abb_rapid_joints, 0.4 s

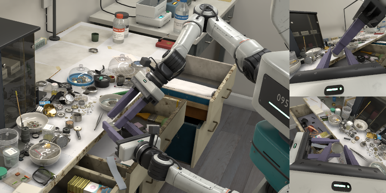R joints -23 102 18 134 -127 51 65, 492 -335 81, 71 2 -71, 3 -100 1, 52. L joints 44 -12 -56 60 -72 26 -78, 495 -333 67, 18 -98 0, -98 -18 0, 53. Torso joints 262. Camera 967 892 850, -37 -81 -46, -92 38 8
T_ROB_R: MoveAbsJ [-23.4,102.5,17.9,133.7,-126.9,51.1,64.8], vmax, fine, tool0;
T_ROB_R: g_MoveTo 51.5;
T_ROB_L: MoveAbsJ [43.6,-12.4,-55.6,59.9,-72.0,26.4,-78.0], vmax, fine, tool0;
T_ROB_L: g_MoveTo 52.7;
Set_torso [262.1];

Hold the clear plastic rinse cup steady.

T_ROB_R: MoveAbsJ [-23.4,102.4,17.8,133.7,-126.9,51.1,64.7], vmax, fine, tool0;
T_ROB_R: g_MoveTo 66.5;
T_ROB_L: MoveAbsJ [43.4,-12.6,-55.4,59.8,-71.9,26.5,-78.5], vmax, fine, tool0;
T_ROB_L: g_MoveTo 48.8;
